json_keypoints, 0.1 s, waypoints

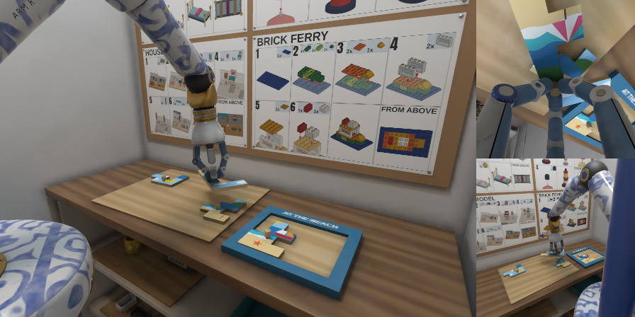R 518 253 107, 9 -5 -99, 67 -74 10, 8, tips 0 -13 146, 10 5 145, -10 6 146. Base. Camera 281 -382 350, 42 86 -28, 90 -44 -1
{"arm": {"points": [506.9, 259.2, 226.6, 509.0, 263.3, 105.9, 527.5, 243.0, 108.7], "thumb": [0.0, -12.8, 145.6], "index": [9.6, 5.4, 145.4], "middle": [-10.1, 5.5, 145.9]}, "base": [0.0, 0.0, 0.000]}

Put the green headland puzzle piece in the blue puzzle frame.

{"arm": {"points": [513.4, 241.5, 227.1, 517.1, 243.5, 106.8, 531.9, 230.2, 108.7], "thumb": [0.0, 2.8, 136.7], "index": [-8.3, -4.6, 133.4], "middle": [8.7, -7.4, 133.0]}}
